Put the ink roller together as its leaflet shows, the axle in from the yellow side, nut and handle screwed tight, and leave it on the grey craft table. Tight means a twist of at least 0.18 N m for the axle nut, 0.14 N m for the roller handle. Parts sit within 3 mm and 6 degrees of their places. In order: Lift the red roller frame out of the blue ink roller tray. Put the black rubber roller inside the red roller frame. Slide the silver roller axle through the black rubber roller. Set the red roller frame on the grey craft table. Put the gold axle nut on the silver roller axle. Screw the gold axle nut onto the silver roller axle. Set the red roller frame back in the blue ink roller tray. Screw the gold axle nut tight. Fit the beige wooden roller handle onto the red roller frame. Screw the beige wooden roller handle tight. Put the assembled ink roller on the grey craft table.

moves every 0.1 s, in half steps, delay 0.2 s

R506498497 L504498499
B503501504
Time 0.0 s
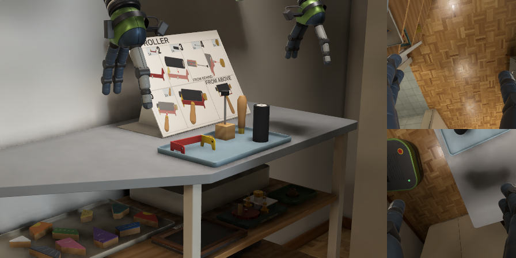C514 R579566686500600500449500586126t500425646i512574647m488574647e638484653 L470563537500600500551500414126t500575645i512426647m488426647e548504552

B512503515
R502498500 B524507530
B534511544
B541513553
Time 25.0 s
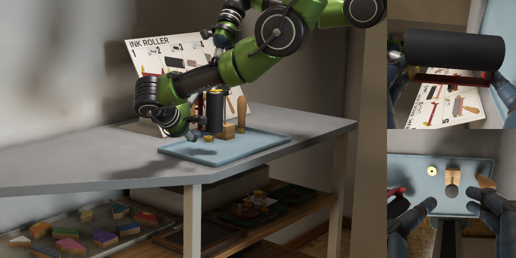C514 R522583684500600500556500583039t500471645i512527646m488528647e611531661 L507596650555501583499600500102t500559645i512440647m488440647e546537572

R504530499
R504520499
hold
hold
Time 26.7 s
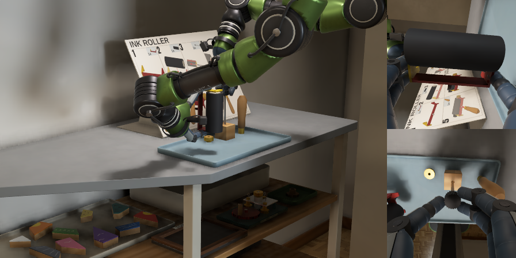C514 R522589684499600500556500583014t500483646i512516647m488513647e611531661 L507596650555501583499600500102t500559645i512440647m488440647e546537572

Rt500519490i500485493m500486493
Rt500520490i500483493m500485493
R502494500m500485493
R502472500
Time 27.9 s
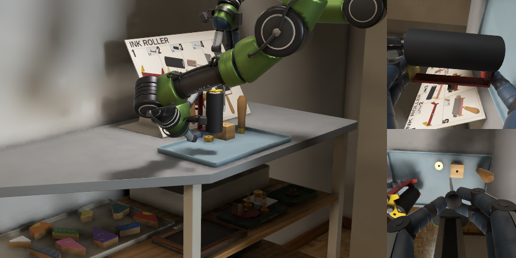C514 R521564676499600500556500583010t500486644i512515646m488511646e609531657 L507596650556501583499600500102t500559645i512440647m488440647e546537572

R491408406498500502500
R486428411
R482452420
R478484435
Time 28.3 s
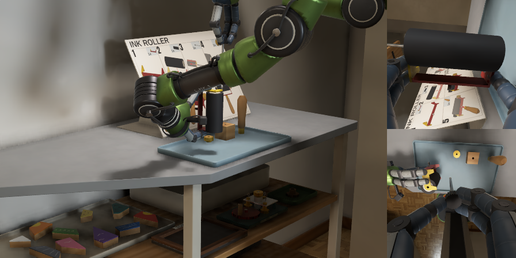C514 R519546657497600500555502583010t500486644i512515646m488511646e605529652 L507596650556500583499600500102t500559645i512440647m488440647e546537572

R479502453
R487510474t500518492i500482492
hold
hold
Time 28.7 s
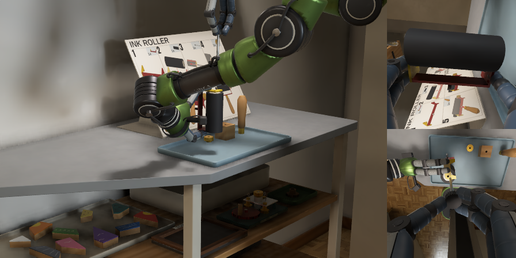C514 R515545648497600500555502583010t500486644i512515646m488511646e602528648 L507596650556500583499600500102t500559645i512440647m488440647e546537573

R504498499
R504498499500500502500
R504498499
hold
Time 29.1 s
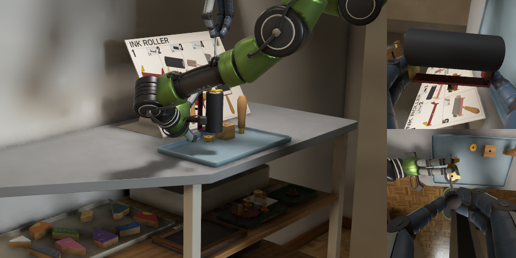C514 R514545647497600499555502583010t500486644i512515646m488511646e602528648 L507596650556501583499600500102t500559645i512440647m488440647e546537573

hold
R504500499500504500500
R504500499502508500500
R504500499502510500500
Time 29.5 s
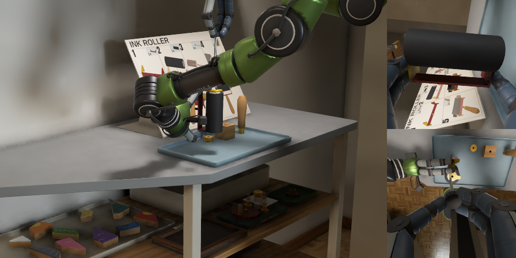C514 R514546647497600500556502583010t500486644i512515646m488511646e603528648 L507596650555501583499600500102t500559645i512440647m488440647e546537572

R502500500504510499500
R502500498502512500500
R504500497502512500500
R504500497502512500500
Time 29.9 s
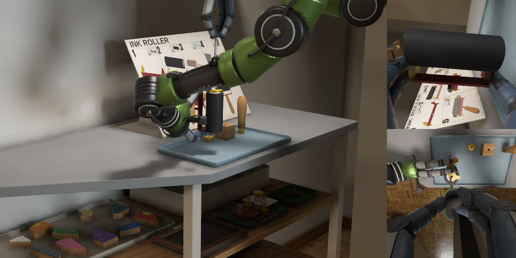C514 R514546647497600501561501579010t500486644i512515646m488511646e603529647 L507596650556501583499600500102t500559645i512440647m488440647e546537572

R504500497504512499500
R502500500504512499500 Li500520501
R504502499504510499500
R504502499502510500500
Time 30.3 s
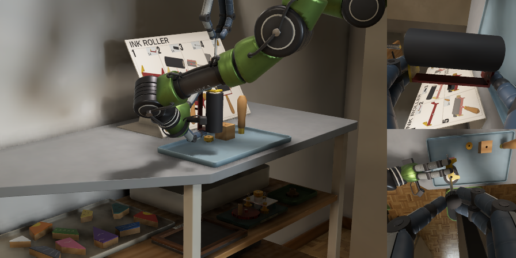C514 R514546647498600503568499574010t500486644i512515646m488511646e604529646 L507596650556501583499600500102t500559645i512440647m488440647e546537572

R504502497502510500500
hold
hold
hold
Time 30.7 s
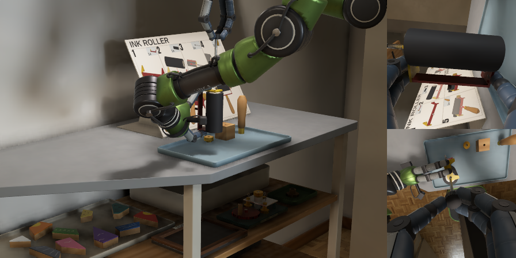C514 R514547647499600505571498570010t500486644i512515646m488511646e604530646 L507596650556501583499600500102t500559645i512440647m488440647e546537573

R504498499502500498500
hold
hold
hold
R504502499
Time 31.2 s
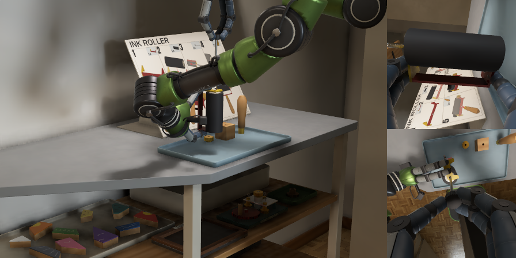C514 R514547647500600505571496570010t500486644i512515646m488511646e604529645 L507596650555501583499600500102t500559645i512440647m488440647e546537573

R504506499i500481492
R504510499
R504512499
R504512499
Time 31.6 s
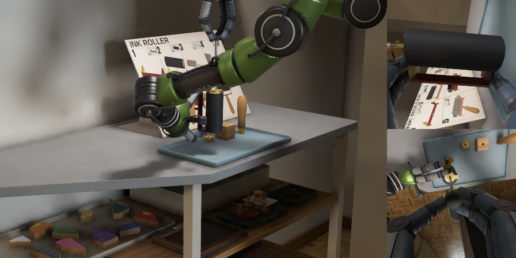C514 R514548647500600505571496570010t500486644i512515646m488511646e604530645 L507596650555501583499600500102t500559645i512440647m488440647e546537573

R504512501
R502512502
R502512502
R502512500
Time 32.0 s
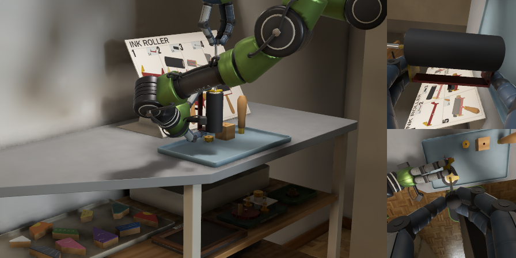C514 R514551647500600505571496570010t500486644i512515646m488511646e605530645 L507596650555501583499600500102t500559645i512440647m488440647e546537572

R504512499
R504512499
R504512499
R504512499
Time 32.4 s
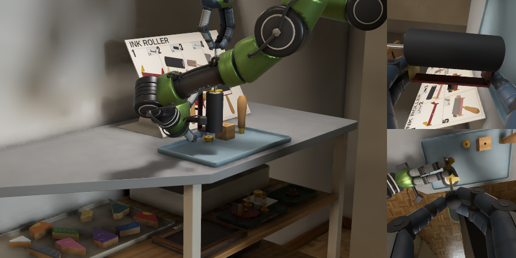C514 R514553647500600505571496570010t500486644i512515646m488511646e606531645 L507596650555501583499600500102t500559645i512440647m488440647e546537572

R504512499
R504512499
R502512500
R504512501
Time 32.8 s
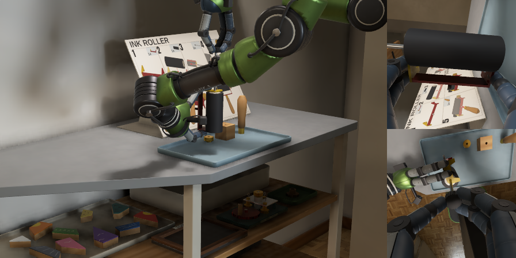C514 R514556647500600505571496570010t500486644i512515646m488511646e607531645 L507596650555501583499600500102t500559645i512440647m488440647e546537572

R504512501
R504512501t500517493i500480491
R502512500
R502512500
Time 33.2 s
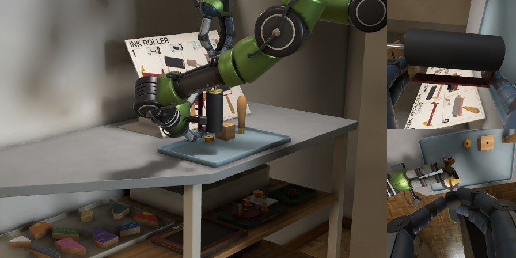C514 R514558647500600505571496570010t500486644i512515646m488511646e607532645 L507596650555501583499600500102t500559645i512440647m488440647e546537573

R504512499
R504512499
R504512499
R502512500
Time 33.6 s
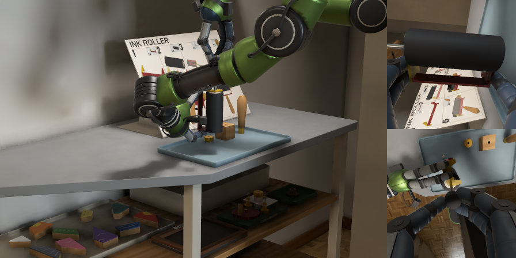C514 R514561647500600505571496570010t500486644i512515646m488511646e608532645 L507596650555501583499600500102t500559645i512440647m488440647e546537572

R502512500
R504512499
R504512501
R504512501
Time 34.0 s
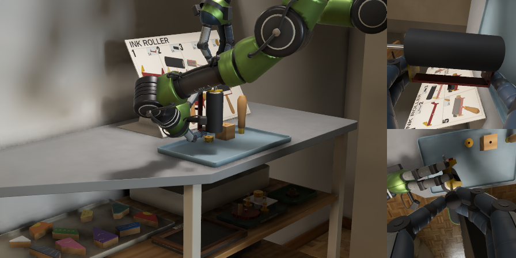C514 R514564646500600505571496570010t500486644i512515646m488511646e609533645 L507596650555501583499600500102t500559645i512440647m488440647e546537572

R504512501
R504512499
R504512499
R504512499
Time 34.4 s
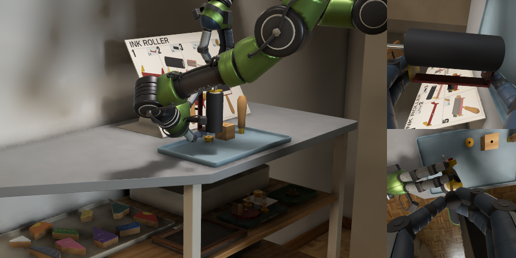C514 R514566647500600505571496570010t500486644i512515646m488511646e609533645 L507596650555501583499600500102t500559645i512440647m488440647e546537573

R504512499
R502512500
R502512500
R502512500
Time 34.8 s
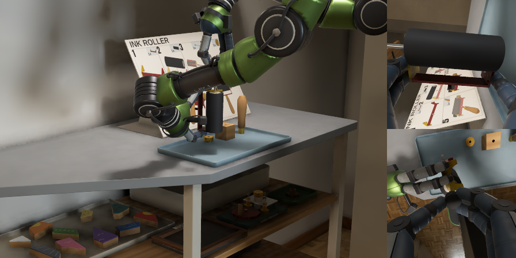C514 R514569646500600505571496570010t500486644i512515646m488511646e610533644 L507596650555501583499600500102t500559645i512440647m488440647e546537572

R504512501
R504512501
R504512501
R502512500
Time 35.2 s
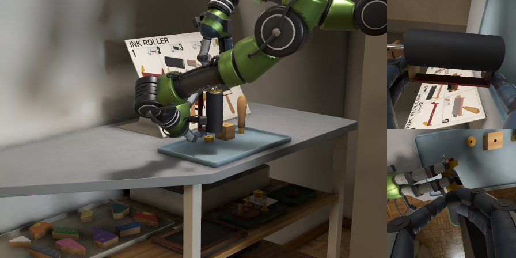C514 R514571647500600505571496570010t500486644i512515646m488511646e610534644 L507596650555501583499600500102t500559645i512440647m488440647e546537573

R502512500
R502512500
R504512499
R504512499
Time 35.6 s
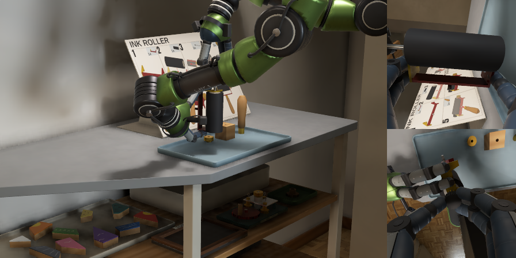C514 R514573647500600505571496570010t500486644i512515646m488511646e611534644 L507596650555501583499600500102t500559645i512440647m488440647e546537573

R504512499
R504512499
R504512499
R504512501
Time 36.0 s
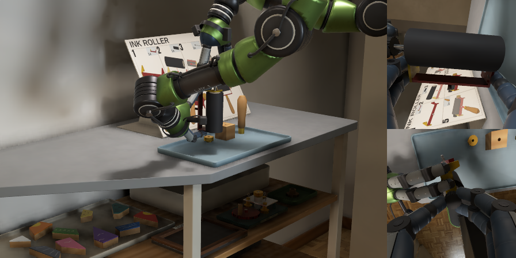C514 R514576646500600505571496570010t500486644i512515646m488511646e611534644 L507596650555501583499600500102t500559645i512440647m488440647e546537573

hold
hold
R502500500
Lt500472500i500519501
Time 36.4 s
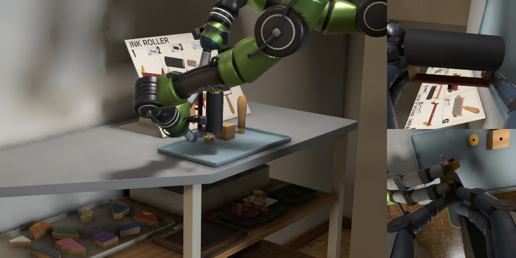C514 R514578647500600505571496570010t500486644i512515646m488511646e612534644 L507596650555501583499600500102t500559645i512440647m488440647e546537573

hold
Rt500514495i500484493m500489496
Rt500505498i500494497m500496498
Rt500499500i500501500m500501500
Rt500498500i500502500m500502500
Rt500497500i500503500m500503500
Rt500496500i500503500m500504500
Rt500489501i500510500m500513500
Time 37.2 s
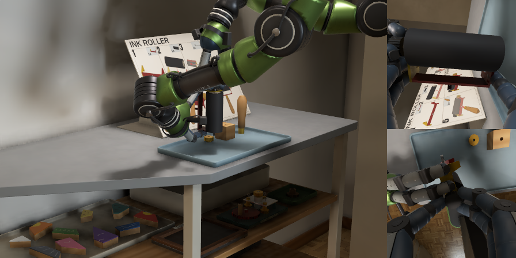C514 R514578646500600505571496570016t500483645i512518647m488514647e612534644 L507596650555500583499600500102t500559645i512440647m488440647e546537573

Rt500487501i500508500
Rt500486501m500509500
Rt500489500i500502500m500503500
R502496500t500491500
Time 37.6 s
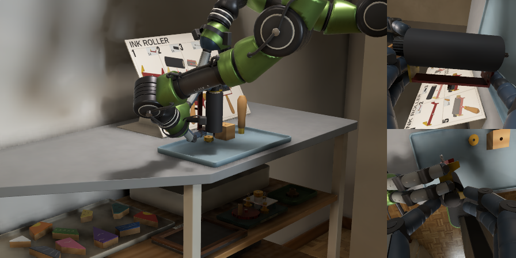C514 R514578647500600505571496570036t500473645i512526647m488526647e612534644 L506596650556500583499600500102t500559645i512440647m488440647e546537573

R502478500
R502456498
R502442498t500497501
R502446498t500500501
